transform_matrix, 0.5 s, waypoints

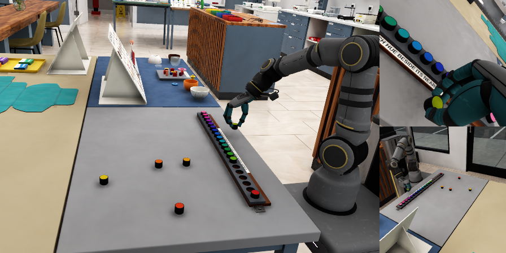R 250 -306 843, 0 0 -100, 99 -14 0, 15, tips 13 24 104, 20 52 105, 5 52 106. Base. Camera 700 678 1280, -26 -88 -40, -97 25 7
matrix: 0.144 0.990 0.000 0.250 0.990 -0.144 0.000 -0.306 0.000 0.000 -1.000 0.843; gripper: 0.015; thumb: 0.013 0.024 0.104; index: 0.020 0.052 0.105; middle: 0.005 0.052 0.106
base: 0.000 0.000 0.000

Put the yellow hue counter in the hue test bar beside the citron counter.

matrix: -0.052 0.999 0.002 0.288 0.999 0.052 -0.004 -0.198 -0.004 0.002 -1.000 0.859; gripper: 0.000; thumb: 0.013 0.034 0.102; index: 0.019 0.048 0.104; middle: 0.005 0.046 0.104
base: 0.000 0.000 0.001
